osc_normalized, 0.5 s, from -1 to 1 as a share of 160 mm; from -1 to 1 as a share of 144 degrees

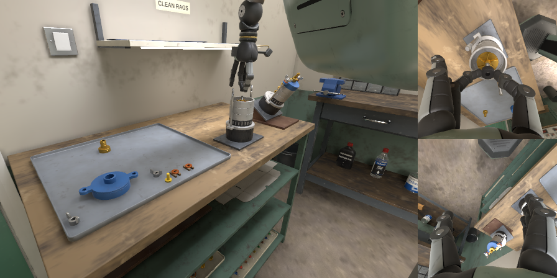R 449 -186 362, 0 0 -100, 0 100 0, 126, tips 0 -75 145, 23 74 147, 0 74 147, -23 74 147. L 619 78 215, -1 1 -100, -98 -18 1, 18, tips 0 20 145, 23 -83 144, 0 -16 146, -23 -78 145. Base. Camera -153 219 343, 92 -2 -40, -2 -100 2

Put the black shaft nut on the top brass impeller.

[0.000, 0.008, 0.001, 0.000, 0.000, 0.000, -1.00, 0.000, 0.000, 0.000, 0.000, 0.000, 0.000, 0.000, 0.000, 0.000, 0.000, 0.000, 0.000, -0.004, 0.005, -0.053, 0.000, 0.000, 0.000, 0.94, 0.000, 0.000, 0.000, 0.000, 0.000, 0.000, 0.000, 0.000, 0.000, 0.000, 0.000, 0.000, 0.000, 0.000, 0.000]
